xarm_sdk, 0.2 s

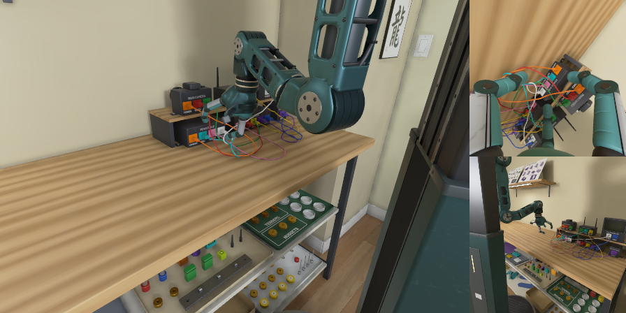R 391 -203 139, 64 -30 -70, 64 -29 71, 75, tips 0 -46 152, 40 23 152, -40 23 152. Base. Camera 61 460 370, 36 -83 -42, -92 -40 1
arm.set_servo_cartesian([390.9, -203.5, 138.7, 134.7, 0.1, 65.3])
arm.set_gripper_position(434)
arm.move_thumb(0.0, -46.0, 152.2)
arm.move_index(39.9, 23.0, 152.4)
arm.move_middle(-39.8, 23.0, 152.3)
base.move(0.0, 0.0, 0.0)

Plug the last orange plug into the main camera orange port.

finish()
